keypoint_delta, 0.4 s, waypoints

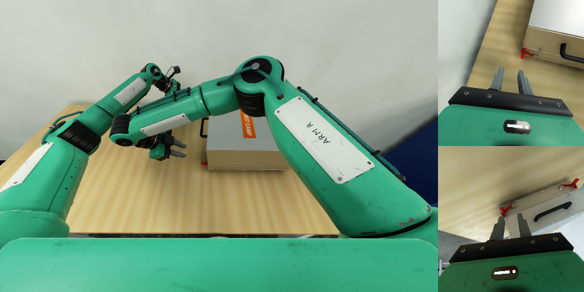R -142 453 352, 58 78 25, -5 -27 96, 29. L -157 443 666, 63 76 17, 11 13 -99, 31. Base. Head 0 50. Camera 576, 0 77 64, 100 0 0

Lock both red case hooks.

R503505494504499495496506496 L500500500500500500500500500 B500500500
